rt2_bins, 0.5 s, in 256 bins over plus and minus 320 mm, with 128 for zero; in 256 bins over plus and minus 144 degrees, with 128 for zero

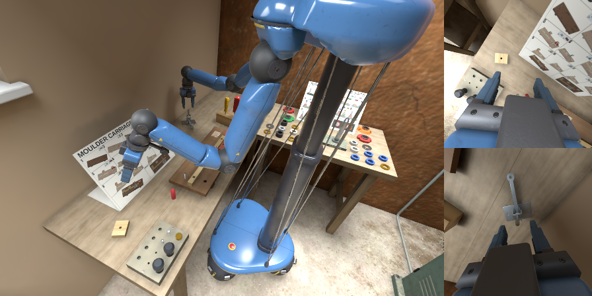R 641 -280 140, 0 0 -100, 72 70 0, 50. L 451 441 262, 34 15 -93, 40 -92 0, 72. Base. Camera -20 810 814, 26 -73 -63, -92 -40 8

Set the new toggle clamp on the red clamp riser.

0 127 128 106 128 128 128 120 128 128 128 128 128 128 61 128 128 128
